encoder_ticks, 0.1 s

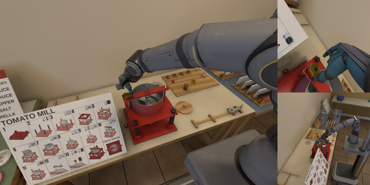R joints -70 30 -38 96 5 25 22, 483 314 1013, 0 0 -100, 97 26 0, 37, tips 5 5 104, 12 74 105, 5 36 62. Torso joints 590. Base. Camera 40 371 1409, 71 -18 -68, -30 -95 -6
1246,2389,1613,3145,2110,2333,2303,37,5,5,104,12,74,105,5,36,62,590,0,0,2048

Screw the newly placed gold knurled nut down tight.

1218,2409,1602,3121,2110,2349,2333,40,14,2,104,13,73,105,5,36,62,590,0,0,2048
